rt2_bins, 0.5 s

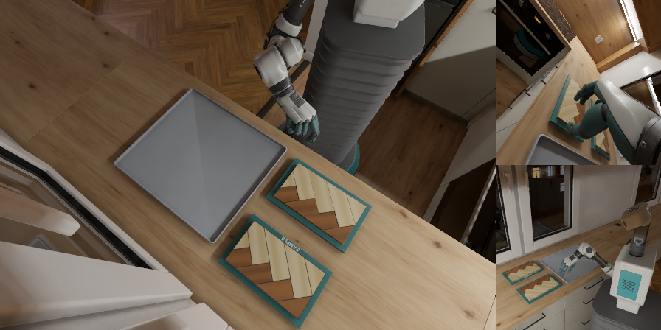R 437 -163 132, 33 13 -94, 37 90 25, 48, tips 15 15 124, 24 78 126, 6 78 125, -10 40 66, -21 39 60. Base. Camera 883 -207 851, -39 -11 -91, -24 97 -1

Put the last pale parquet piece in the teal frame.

1 128 128 128 128 128 128 127 128 128 128 128 128 128 128 128 128 128 128 128 128 128 128 128 128 128
